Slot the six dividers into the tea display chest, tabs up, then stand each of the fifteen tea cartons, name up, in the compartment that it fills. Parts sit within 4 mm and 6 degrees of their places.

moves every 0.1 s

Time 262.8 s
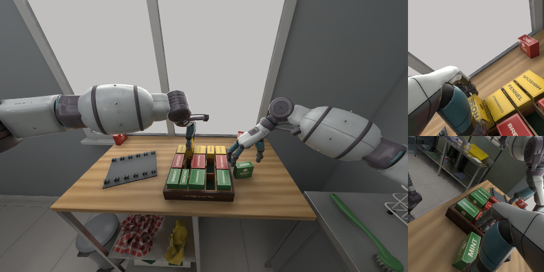C532 R545604363499600501401499485102t521496653i530619655m506619655e641567286 L483599388498600499495499400062t521483653i530401655m505401655e378534311 E502532

L500509500
L500512500
L500518500t502483498m501507498
L500521500
L500519500
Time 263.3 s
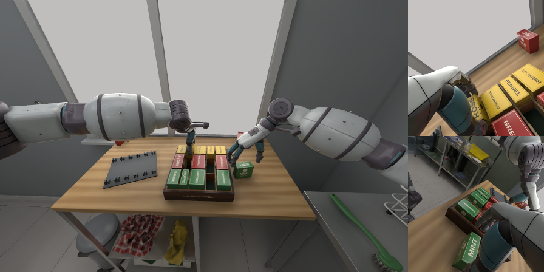C532 R545605363499600501401499485102t521496653i530619655m506619655e641567286 L483608388498600499495499400062t522483653i530401655m506401655e378538311 E502532

L500513500
L500506499
hold
hold
hold
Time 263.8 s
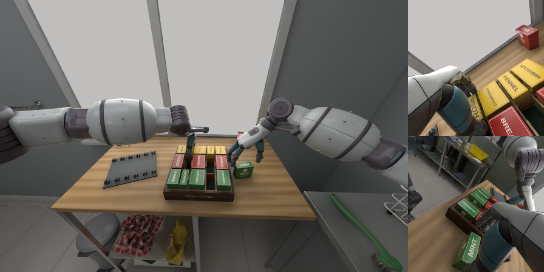C532 R545605363499600501401499485102t521496653i530619655m506619655e641567286 L483611388498600499495499400062t522483653i530401655m506401654e378541311 E502532

R500505500t500503500m500499500 L500501500t500487499i500508499m500505499
R501510500t500506501i500497500m500495500 Lt500496500i500503500m500502500
R501514501t500506500 Lt500501500i500499500m500499500
R500515501i500497500m500495500 L500500500
R499514500500499500500i500497500 Li500499500m500499500
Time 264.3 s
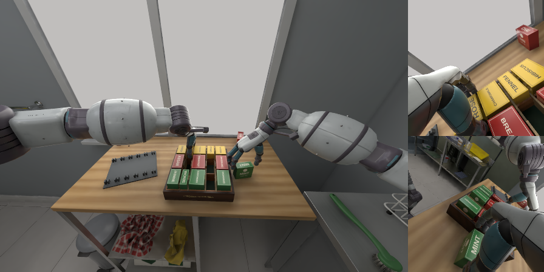C532 R546610363499600501401499485091t522503653i530616655m506614655e641569285 L483611388498600499495499400066t522485653i530399655m506399655e378541311 E502532

R500510499m500499500 Lt500501500
Rt500503501i500499500m500499500 Lt500503500i500497500m500497500
R499501500t500500501i500499500m500501500 Lt500507500i500493500m500493500
R499500500500500500500t500499500 Lt500509500i500491500m500491500
Rm500502500 Lt499510500i500490500m500490500
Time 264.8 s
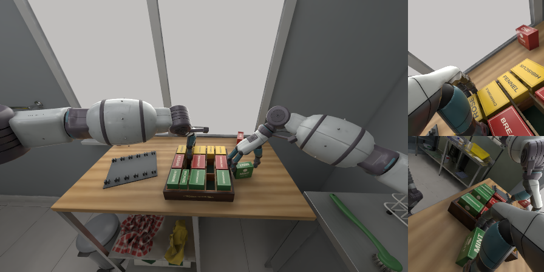C532 R545612363499600501401499484088t521504654i530613655m506611655e641571285 L483611388498600499495499400079t522492653i530392655m506392655e378541311 E502532

Lt499510500i500490500m500490500
Lt500510500i500490500m500490500
Rm500502500 Lt500510500i500490500m500490500
Ri500502500m500501500 Lt500507500m500492500
Rt500503500i500498500m500497500 L500496501t500504500i500497500e500494500
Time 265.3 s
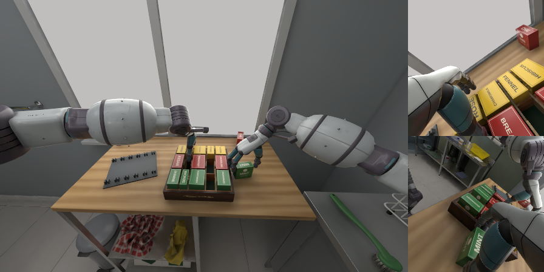C532 R546612363499600501401499484089t521503653i530614655m506612655e641571285 L483611388498600499495499400112t521508653i530376655m506377655e378541311 E502532

R499500500t500507500i500494500m500493500 L500489501
R499500500t500510500i500491500m500490500 L496480502
Rt500509500i500490500m500495500 L490474504
Rt499500500i500502500m500500499 L475478509e486491489
Rt500506500i500501500m500498499 L459490515e478495483
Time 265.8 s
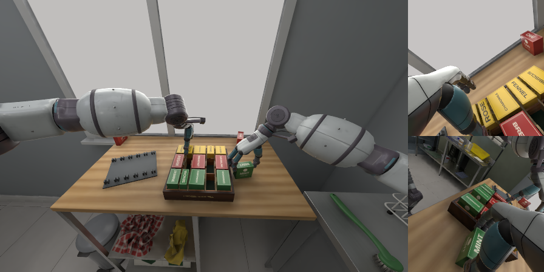C532 R545612363499600501401499484077t521509653i530606655m506606655e641571285 L478601390498600499495499400114t521509653i530375655m506375655e375535309 E502532

R499500500t501513500i500496500m500495499 L446498521e472501478
Rt501516500i500491500m500494500 L439500524e472504477
L437501525e474503477
Rt500516499i500490499m500491499 L437500525e477505479
L437499525e480505481
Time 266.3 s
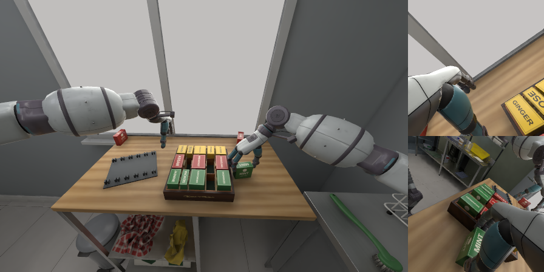C532 R545612363499600501401499484074t522511654i530606655m505606655e641571285 L447601403498600499495499400114t521509653i530375655m506375655e362537297 E502532

L436502524e482506482
L436498526e486502485
L436500525500500499500e489503488
L437501525e492504491
L437500525e495505495
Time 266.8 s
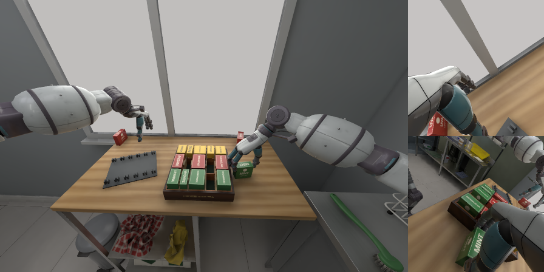C532 R545612363499600501401499484074t522511654i530605654m505605654e641571285 L413601416499600499495498400114t521509653i530375655m506375655e355539290 E502532

L437501525e497504496
L437501525e500506500
L437499525e504505506
L438501524e507506508
L445502522e510505512
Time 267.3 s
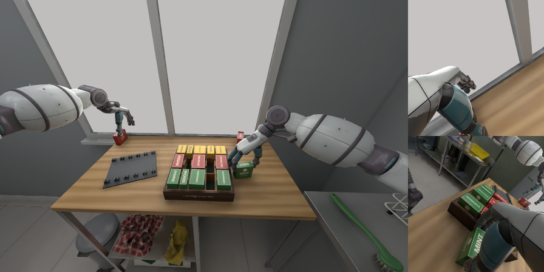C532 R545612363499600501401499484074t522511654i530605654m505605654e641571285 L379601429500600499495499400114t521509653i530375655m506375655e356542292 E502532

L455506518
L470509512
L485513506
L496510502
L500505500500499500500
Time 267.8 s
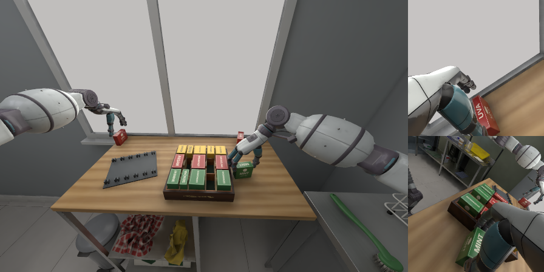C532 R545612363499600501401499484074t522511654i530605654m505605654e641571285 L365606435500600499495499400114t521509653i530375655m506375655e360545296 E502532

hold
hold
R500499500 L500500500
R500493500
R500484500500501500500
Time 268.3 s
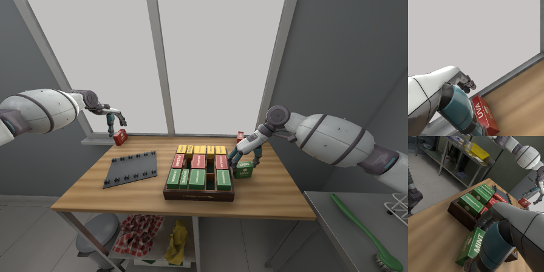C532 R545611363499600501401499484074t522511654i530605654m505605654e641570285 L365606435500600499496499400114t521509653i530375655m506375655e360545296 E502532

R498469499500504500500e503486501
R494456497500507500500e504480501
R488451494500514500500e507479497
R483455491500522500500e509480494
R480471489500527500500e510484491
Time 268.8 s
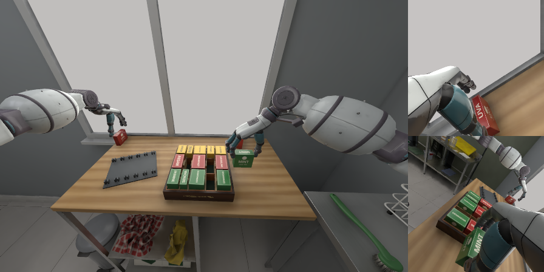C532 R541590361500600501400500505074t522511654i530605654m505605654e643561285 L365606435500600499496499400114t521509653i530375655m506375655e360545296 E502532

R478486488500528501500e509488491
R476495488501529501500
R476499489501530500500
R476499489501530500500
R476500488501529501500
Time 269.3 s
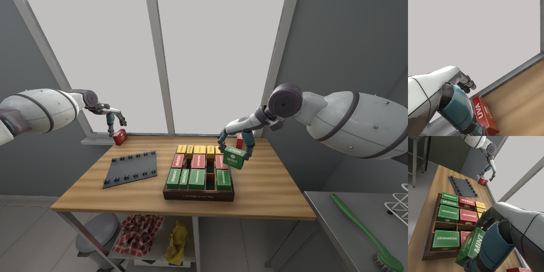C532 R528586355500600501417500556074t522511654i530605654m505605654e645556283 L365606435500600499496499400114t521509653i530375655m506375655e360545296 E502532

R476501488501529500500
R476500489500529500500
R476501489500529500500e480494523
R476502489500529499500
R476502489501530499500
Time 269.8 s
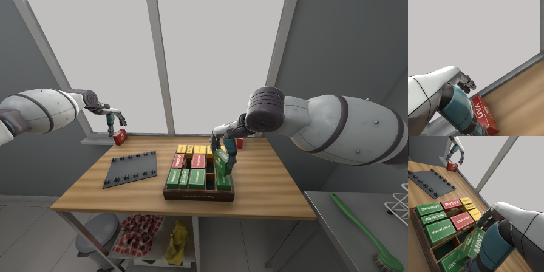C532 R516586348500600500458500591074t522511654i530605654m505605654e637553293 L365606435500600499496499400114t521509653i530375655m506375655e360545296 E502532

R476504489500529499500
R478504490500526499500
R481504491500522498500e464496529
R488503494500515498500
R494501497500508499500
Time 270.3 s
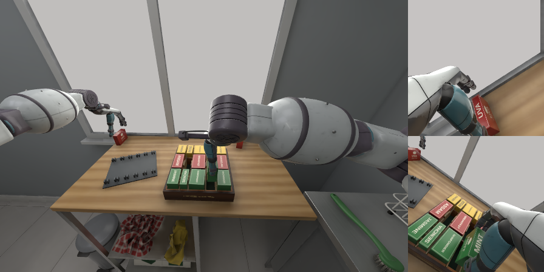C532 R506588344500600500500500600074t522511654i530605654m505605654e620552307 L365606435500600499496499400114t521509653i530375655m506375655e360545296 E502532

R498501498
R500501499500501499500
hold
hold
hold
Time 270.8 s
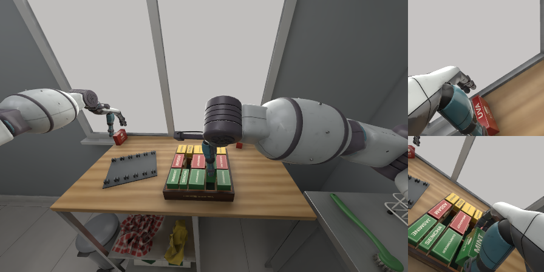C532 R505588343501600500503500600074t522511654i530605654m505605654e618552308 L365606435500600499496499400114t521509653i530375655m506375655e360545296 E502532

hold
R500503500
R500506500
R499507500500500499500
R499507500
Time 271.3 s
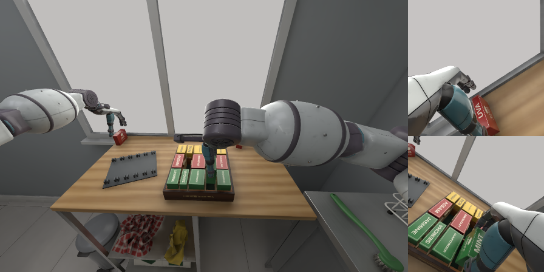C532 R505590343502600500503500600074t522511654i530605654m505605654e618554308 L365606435500600499496499400114t521509653i530375655m506375655e360545296 E502532

R500510500
R500513499
R500514499
R500515500
R500513500e501504498
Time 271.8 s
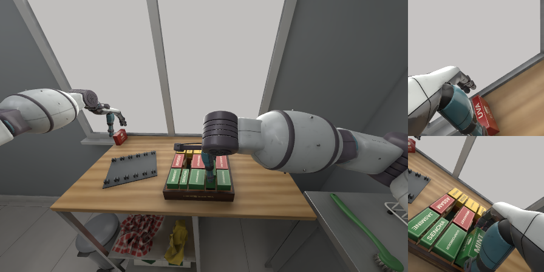C532 R505597343502600500503500600074t522511654i530605654m505605654e618558308 L365605435500600499496499400114t521509653i530375655m506375655e360545296 E502532

R500510500e500502499
R500509500e501503499
R500513499
R500516500
R500520500
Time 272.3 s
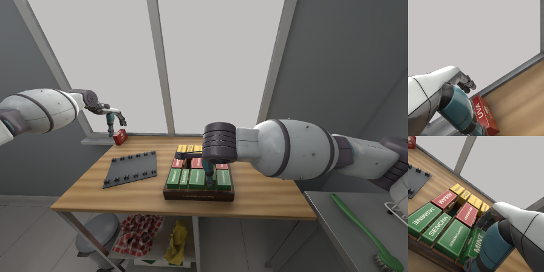C532 R505604343502600500503500600074t522511654i530605654m505605654e618561307 L365606435500600499496499400114t521509653i530375655m506375655e360545296 E502532

R500518500
R500513500
R500507500
R500502500
hold
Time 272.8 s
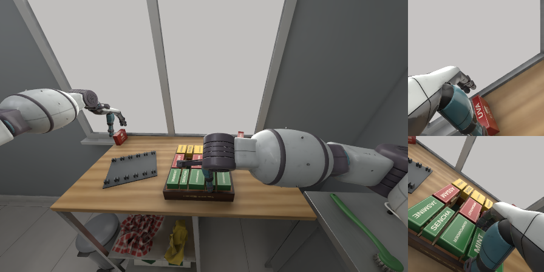C532 R505610343502600500503500600074t521511654i530605654m505605654e619564307 L365606435500600499496499400114t521509653i530375655m506375655e360545296 E502532

hold
R500501500t500508500i500496500m501496500 L500505501500501500500t500497500i500503500m500503500
Rt500499500i500499500m500499500 L500510501t500496500i500504500m500504500
Ri500501500m500501500 L500514501500501500500t500496500i500504500m500504500
R500500500 L500515501t499500500i500499500m500499500
Rt500500501i500501500m500501500 L500513500t500495501i500502501m500501500
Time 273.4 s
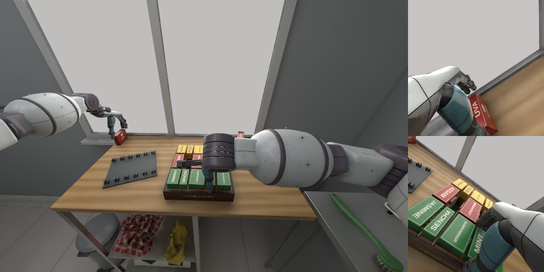C532 R505610343502600500503500600078t521509653i530607654m506607654e619564307 L365611435500600499494499400106t521505653i530379655m506378655e361548297 E502532

Rt500499500i500501500m500501500 L500509500t500499500i500501500
Rt500496500i500505500m500505500 L500504500i500499500m500500499
Rt500492499i500507500m500507500 Lt500494501i500503500m500502500
Rt500494500 Lt500486502i500509501m500505500
Rt500497500 Lt500484501i500510501m500506500
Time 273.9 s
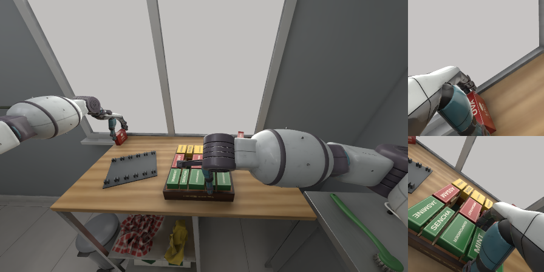C532 R505610343502600500503500600091t521502653i530614654m505614655e619564307 L365613435500600499494499400095t521497655i530384656m506381655e361549297 E502532

R500499500 Lt500508499i500496499m500501500
R500493500 Lt500511498m500502500
R501486501e500489501 Lm500505500
R503477506500497500500e505483499 Lt500504499
R508474513500494500500e511482495 Lm500505500
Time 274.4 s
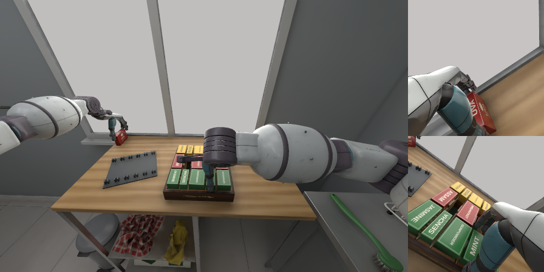C532 R506604344502600500501499600092t521501654i530614654m505614654e619561307 L365613435500600499494499400100t521504653i530380655m506387654e361549297 E502532

R517482528500487500500e523488485 Lm500505500
R526492542500481500500e532494476 Lm500505500
R533499552499477501500e533497473 Lt500493501i500504501m500501500
R536501556499475502500e528499475 Lt501486502i500509501m500502500
R536500559500474502500e522500480 Lt501482501i500511501m500503499
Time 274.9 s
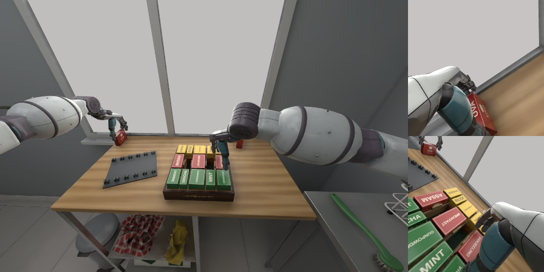C532 R519599366503600500467501594092t521501654i530614654m506614654e632556297 L365613435500600499494499400092t521500654i530384656m506391655e360549297 E502532

R536500560501473502500e513500487 Lt500486501m500505500
R535501558501474501500 Lt499488500i500506500m500509499
R535501557501475501500 Li500507500m500510499
R534502556500475502500
R535501557500475502500 Lt500486500m500509499
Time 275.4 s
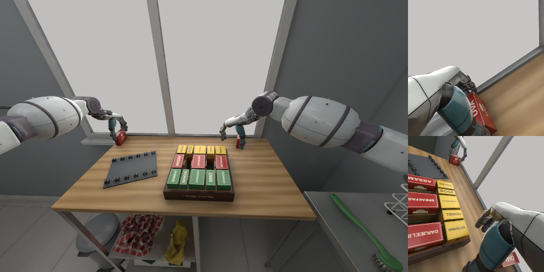C532 R537599396501600500427501568092t521501654i530614654m505614654e633558297 L365614435500600499494499400086t522497654i530390655m506391654e361549297 E502532

R532501554500476501500 Lm500509499
R530501551500478500500
R527502546501479499500e459497530
R524504541501481499500e455493530
R519506532501485499500e457493526
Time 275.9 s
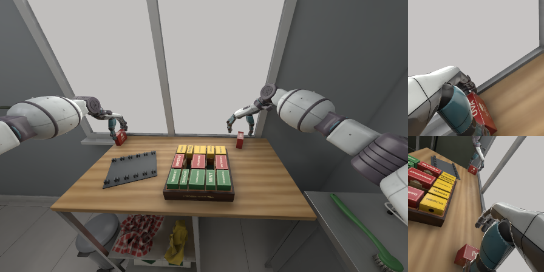C532 R551600420499600500407499537092t521501654i530614654m505614654e613559311 L365614435500600499494499400086t522497654i530390655m506391654e361549297 E502532

R511510519500492499500
R505511508500497498500
hold
R501501500
R501500500501500499500 Lt499485500
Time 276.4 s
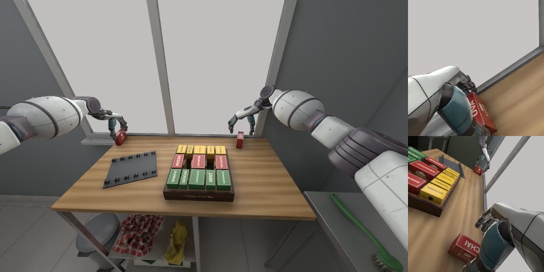C532 R556604428500600500404500526092t521501654i530614654m505614654e604559316 L365614435500600499494499400086t522497654i530390655m505391654e361549297 E502532

hold
hold
L500496500
L500492500
L500490500
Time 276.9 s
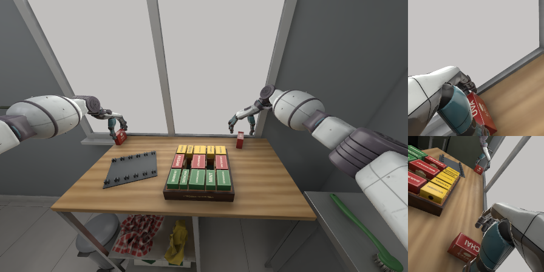C532 R556604428500600501404500526092t521501654i530614654m505614654e604559316 L365612435500600499494499400086t522497653i530390655m505391654e361549297 E502532

L500491500
L500494500
hold
hold
L500494500t498486500m501509499
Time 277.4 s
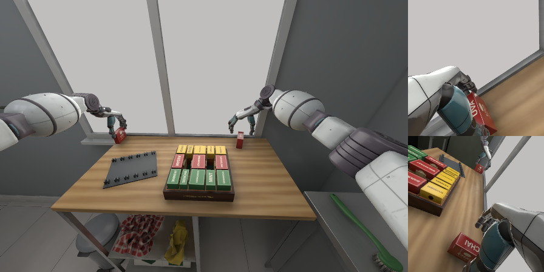C532 R556604428500600501404500526092t521501654i530614654m505614654e604559316 L365610435500600499494499400086t521497653i530390655m506391654e361548297 E502532

L501486499e499490500
R500499500 L505471497
L512459493
L524456486
L535462480
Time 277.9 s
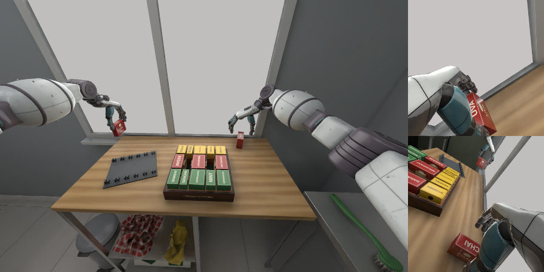C532 R556604428500600501404500526092t521501654i530614654m505614654e604559316 L371594432500600499494499400086t520497653i530390655m506391654e358541293 E502532

L541477476e486486482
L545491474t500485501i499505500e488489485
L546499473499501500500e490493487
L547500474
L546501473
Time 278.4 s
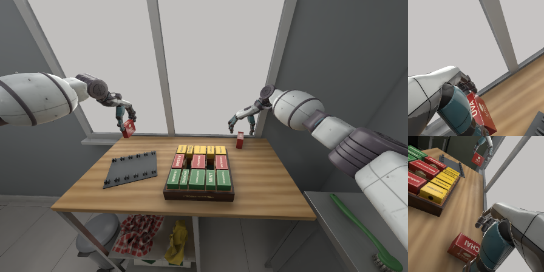C532 R556604428500600501404500526092t521501654i530614654m505614654e604559316 L396588417499600500494499400086t520497653i530390655m506391654e351536286 E502532

L547500474
L546499474499501499500e498496497
L546500473e499495498
L546500473e501497501
L547501473e502496502
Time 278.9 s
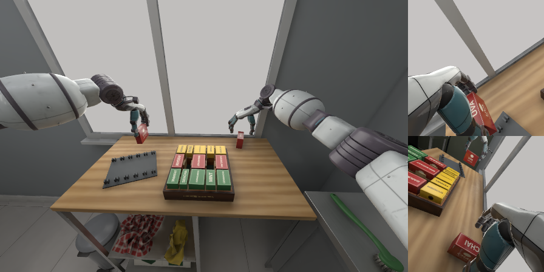C532 R556603427500600501404500526092t521501654i530614654m505614654e604559316 L421588403499600499493499400086t520497653i530390655m506391654e350534284 E502532

L547500474500501500500e505495506
L546499474t501485500e506497507
L546500473e507498509
Re499496500 L546498474e509494511
L546503473e511496513
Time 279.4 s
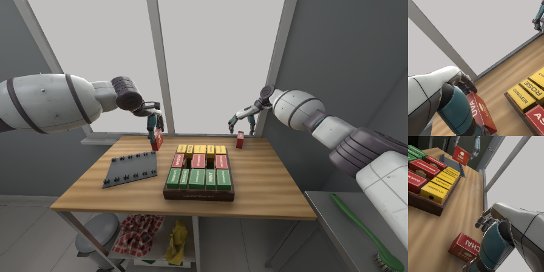C532 R556604427500600501404500526092t521501654i530614654m505614654e604559316 L445588388499600500492500400086t521497653i530390655m506391654e353533288 E502532

L547499475499501499500e513492514
L546505473
L546501474500501500500
L546502473
L545502474e521494520
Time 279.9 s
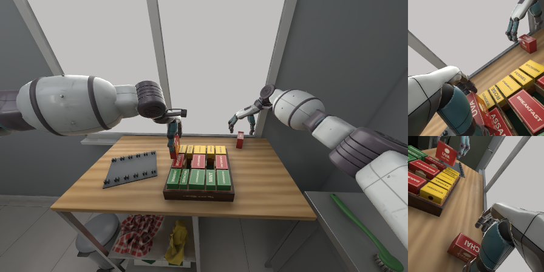C532 R556603428500600501404500526092t521501654i530614654m505614654e604558316 L470589374499600499491499400086t521497653i530390655m506391654e362530296 E502532

L541502477e521494519
L534502480e518496516
L522502487e513498511
L511502493499501500500e508498506
L504499498
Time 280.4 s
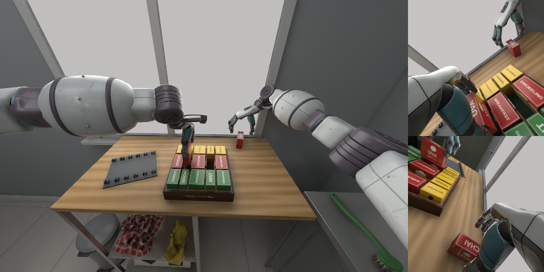C532 R556604428500600501404500526092t521501654i530614654m505614654e604559316 L482590367499600499491499400086t521497653i530390655m506391654e370528303 E502532

hold
hold
hold
Ri500497500m500498500 L499502500501500500500
Rt500504500i500494500m500495500 L499505500502500500500
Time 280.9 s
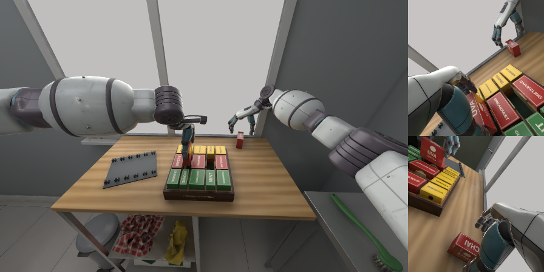C532 R556604428500600501404500526091t521502654i530613654m506613654e604559316 L482591367499600500491500400086t521497653i530390655m506391654e370529304 E502532

Rt500508500i500491500m500492500 L499506500502500501500
Rt500510500i500490500m500490500 L499506500502500501500
Rt500510500i500489500m500489500 L500509500
Rt500510500i500494500m500495500 L500513500
Rt500502500i500496500m500495500 L500515500
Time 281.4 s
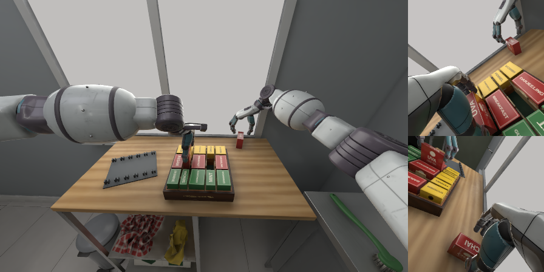C532 R556604428500600501404500526063t521516654i530599654m506600655e604559316 L482596367498600502491502400086t521497653i530390655m506391654e370531304 E502532

Rt500502500 L500515499
Rt500502500 L500513499
Rt500499500 L500510500e501503501
Rt500503500i500497500m500498500 L500509500e501502501
Rt500501500i500499500m500499500 L500509500e499502500
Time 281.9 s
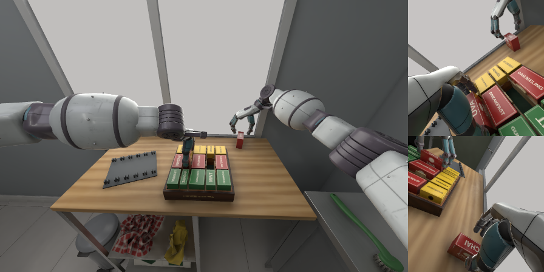C532 R556603427500600501404500526059t522517654i530596654m506597655e604558316 L482602367498600502491501400086t521497653i530390655m506391654e370534304 E502532

Rt500503500i500499500 L500509500
Rt500501500i500501500m500501500 L500509500
hold
hold
L500499500
hold
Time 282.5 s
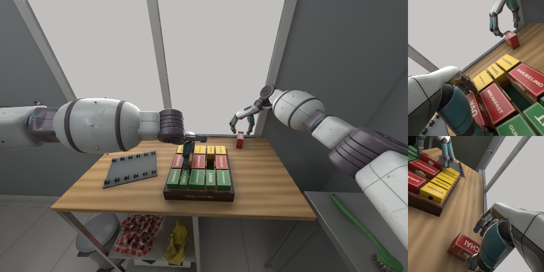C532 R556604428500600501404500526058t522518654i530597654m506597655e604559316 L482605367498600502491502400086t521497653i530390655m506391654e370536305 E502532

R500501499t500502500i500499500m500498500 Lt499489501i500504500m500507500
R499505499t500505500i500495500m500495500 L500501500t500496500i500501500m500502500
R499509499m500495500 Lt500501500i500499500m500499500
R499514499t500505500i500496500m500496500
R500516500t500504499 L500499500i500499500m500499500
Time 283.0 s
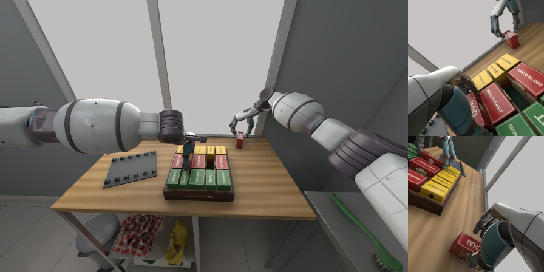C532 R556607427500600501404500526048t522523654i530592654m506592655e605561315 L482605367498600502491502400090t521499653i530389655m506390654e370536305 E502532

R500514500t500501500 Lt500501500i500499500
R500509500t500502500i500499500m500499500 L500499500t500502500i500497500m500497500
R500505500t499500500 Lt500506500i500493500m500491500
Lt500505500i500493500m500491500
Lt500502500
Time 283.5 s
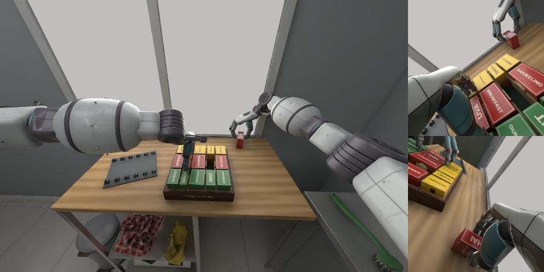C532 R556612427500600501404500526044t521526653i530590654m506590654e604563315 L482605367498600502491502400103t521505653i530382655m506382655e370536305 E502532

hold
Rt500502500i500499500m500498500 L500499500
Rt500505500i500496500m500495500 L500494500i500500499
Rt500508500i500492500m500492500 L499487500
Rt500510500i500490500m500495500 L495477501500501500500
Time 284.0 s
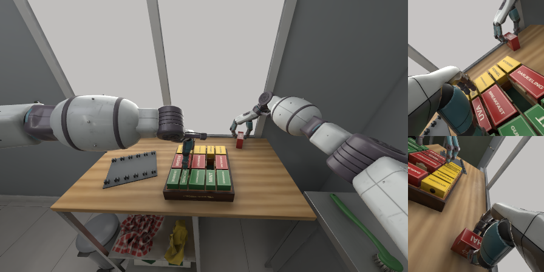C532 R556612427500600501404500526033t521531653i530585655m506585655e604563315 L482601367498600502490502400104t521505653i530380654m506380654e370535304 E502532

Rt501500500i500496500m500495500 L488472501500502500500i500499500e488485488
Rt500503499i500499499m500498499 L472479501499505500500
Rt501510497i500496498m500497498 L457490502499509500500
Rt501517496i500492498m500496498 L443498503499512499500e456507454
Rt501516496i500491498 L437499504499513499500e457508450
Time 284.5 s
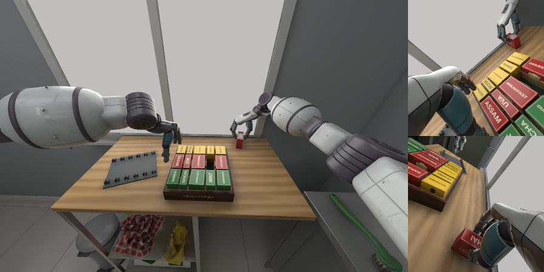C532 R556612427500600501404500526031t522532653i530584654m506584654e604563315 L462594368499600501476501403105t521505653i530380654m506380654e356533290 E502532

Ri500490498m500494499 L435500503499513499500e460509448
L435501503499513500500e465511450
Re500497500 L435501504499513500500e472509454
L438503503498513500500e477509459
L444502504499511500500e484506468
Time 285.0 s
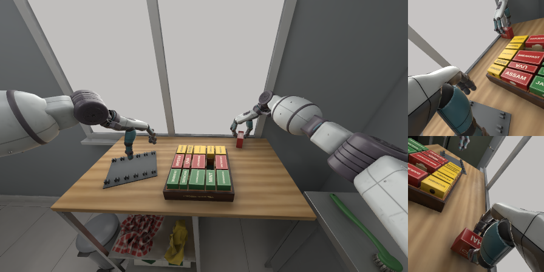C532 R556611428500600501404500526030t522532653i530583654m505583655e605562315 L428594370499600500453500412105t521505653i530380654m506380654e338537265 E502532

L454507502499509500500e488508475
L470503502499506500500e493505485
L485501502499503500500e498501495
hold
hold
